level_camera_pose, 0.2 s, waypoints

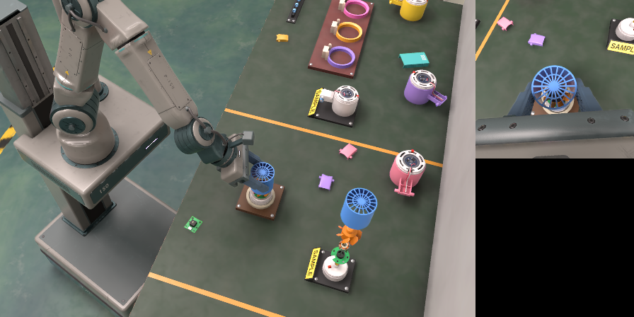R 60 1032 677, 69 73 1, 1 0 -100, 57. Base. Camera 1140, 0 82 58, 100 0 0
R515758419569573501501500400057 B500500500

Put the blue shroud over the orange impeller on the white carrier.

R515759419569573501501500400051 B500500499
